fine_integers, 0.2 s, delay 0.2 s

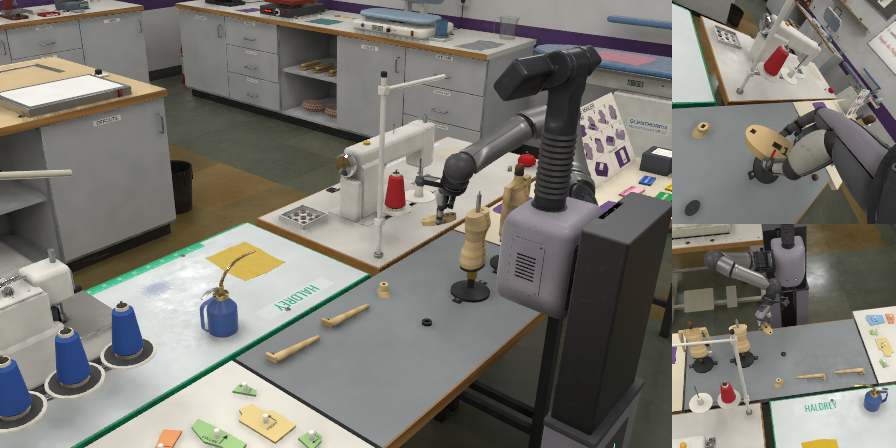R 410 -168 1029, 13 8 -99, 53 -85 0, 22, tips 13 15 104, 13 61 105, 5 38 53, -9 36 47. Base. Camera -482 1240 1795, 60 -68 -43, -75 -66 0
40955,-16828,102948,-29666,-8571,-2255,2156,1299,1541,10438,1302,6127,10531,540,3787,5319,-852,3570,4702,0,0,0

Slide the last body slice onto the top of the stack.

41073,-21596,107436,-27192,-13667,-2566,611,1478,3770,9863,1558,3930,9909,542,3791,5313,-850,3573,4694,-14,-11,2
